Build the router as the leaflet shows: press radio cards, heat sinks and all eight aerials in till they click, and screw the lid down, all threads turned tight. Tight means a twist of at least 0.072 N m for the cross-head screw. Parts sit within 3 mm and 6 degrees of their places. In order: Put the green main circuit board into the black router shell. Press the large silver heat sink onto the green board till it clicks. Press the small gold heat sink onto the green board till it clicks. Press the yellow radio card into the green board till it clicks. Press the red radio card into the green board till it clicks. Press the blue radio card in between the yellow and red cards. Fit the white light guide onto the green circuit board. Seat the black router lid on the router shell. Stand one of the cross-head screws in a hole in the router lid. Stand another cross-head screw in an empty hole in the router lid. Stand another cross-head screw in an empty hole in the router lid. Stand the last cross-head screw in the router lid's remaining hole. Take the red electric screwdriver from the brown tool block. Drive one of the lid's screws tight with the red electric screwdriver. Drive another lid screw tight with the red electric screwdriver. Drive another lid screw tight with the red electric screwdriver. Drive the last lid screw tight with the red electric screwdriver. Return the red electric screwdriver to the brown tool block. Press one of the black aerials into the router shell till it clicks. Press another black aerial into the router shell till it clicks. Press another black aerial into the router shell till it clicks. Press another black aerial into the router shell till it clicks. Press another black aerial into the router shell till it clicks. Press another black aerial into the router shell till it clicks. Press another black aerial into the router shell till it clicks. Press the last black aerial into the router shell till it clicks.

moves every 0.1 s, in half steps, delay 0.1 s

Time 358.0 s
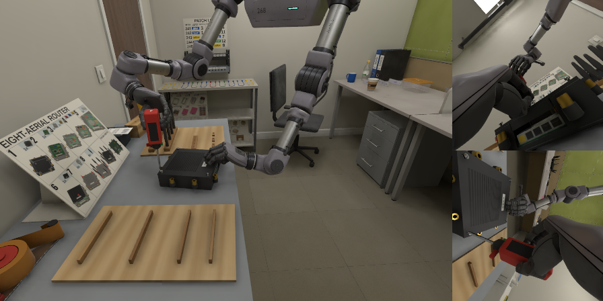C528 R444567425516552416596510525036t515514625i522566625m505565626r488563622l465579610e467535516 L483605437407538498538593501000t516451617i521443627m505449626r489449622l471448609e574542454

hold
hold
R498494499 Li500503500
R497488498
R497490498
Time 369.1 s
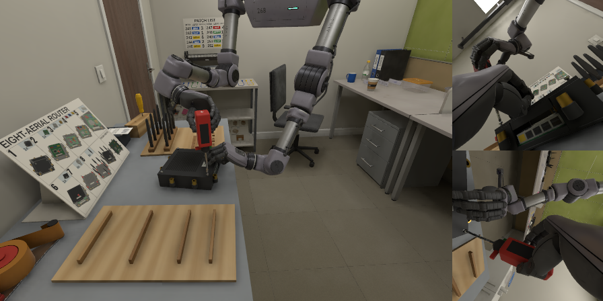C528 R485567418519546413597506524036t513514624i522565625m505565625r488564622l469562609e501546515 L483605437407538498538593501000t516449616i521442627m505449626r489449622l471448609e573541452

R500514504
R500516504
hold
hold
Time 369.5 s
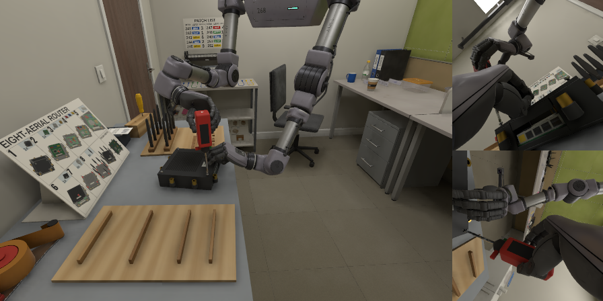C528 R485567418519546413597506524036t512514624i522565625m505565625r488564622l469562609e501546515 L483605437407538498538593501000t516450616i521442627m505449626r489449622l471448609e573541452

Rt505540488
hold
hold
R500514504502502501500
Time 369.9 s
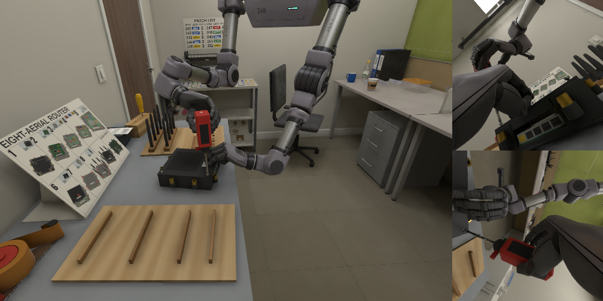C528 R485567418519546413597506524036t513514624i522565625m505564625r488564622l469562609e501546515 L483605437407538498538593501000t516450616i521442627m505449626r489449622l471448609e573541452

hold
hold
hold
hold
